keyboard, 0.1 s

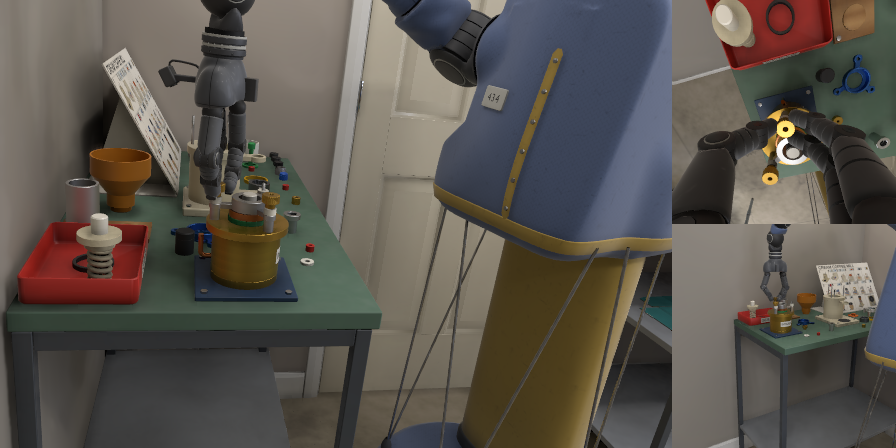R -145 241 817, 0 100 0, 8 0 100, 12, tips 0 -19 177, 15 15 178, -15 15 178. Camera 400, 4 33 94, 99 -13 0

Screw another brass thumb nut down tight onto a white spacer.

> e11 x12
